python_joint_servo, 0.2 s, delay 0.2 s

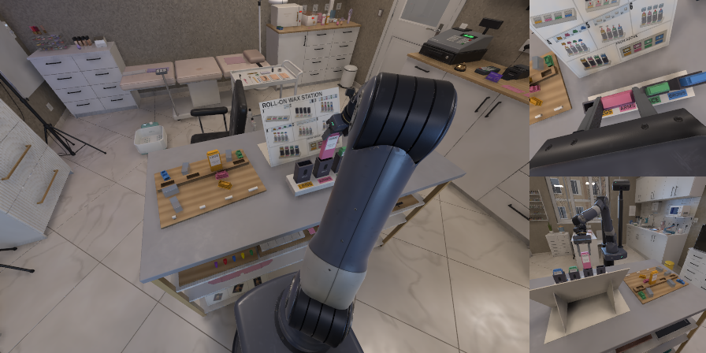R joints 41 30 75 22 56 -51, 524 -309 1125, 47 1 -88, 1 -100 0, 53. Torso joints 551. Base. Head -18 48. Camera 16 127 1575, 64 -21 -74, -32 -95 0
arm.servo_j([0.713, 0.523, 1.302, 0.387, 0.972, -0.887])
arm.gripper.move(0.053)
torso.move(0.551)
base.move(0.000, 0.000, 0.000)
head.move(-0.322, 0.831)

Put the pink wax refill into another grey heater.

arm.servo_j([0.714, 0.536, 1.322, 0.397, 0.942, -0.903])
arm.gripper.move(0.044)
